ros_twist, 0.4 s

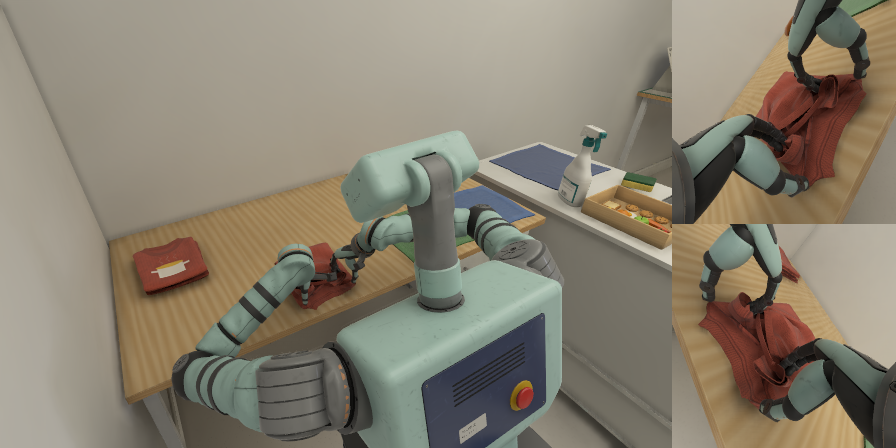R 516 -70 814, 0 0 -100, 93 37 0, 46, tips 13 10 104, 17 69 106, 3 69 105. L 513 57 815, 1 -1 -100, -95 31 -1, 47, tips 13 -9 105, 18 -69 105, 4 -69 105. Base. Camera -204 331 1523, 74 -39 -55, -49 -87 -4

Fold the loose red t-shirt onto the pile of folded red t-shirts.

right_twist: {linear: {x: 0.001, y: 0.000, z: -0.011}, angular: {x: 0.02, y: -0.04, z: 0.00}}
right_gripper: {position: 0.047}
right_thumb: {thumb_x: 0.000, thumb_y: 0.000, thumb_z: 0.000}
right_index: {index_x: 0.000, index_y: 0.000, index_z: 0.000}
right_middle: {middle_x: 0.000, middle_y: 0.000, middle_z: 0.000}
left_twist: {linear: {x: -0.003, y: 0.002, z: -0.014}, angular: {x: 0.00, y: -0.02, z: -0.02}}
left_gripper: {position: 0.047}
left_thumb: {thumb_x: 0.000, thumb_y: 0.000, thumb_z: 0.000}
left_index: {index_x: 0.000, index_y: 0.000, index_z: 0.000}
left_middle: {middle_x: 0.000, middle_y: 0.000, middle_z: 0.000}
cmd_vel: {linear: {x: 0.000, y: 0.000}, angular: {z: 0.000}}
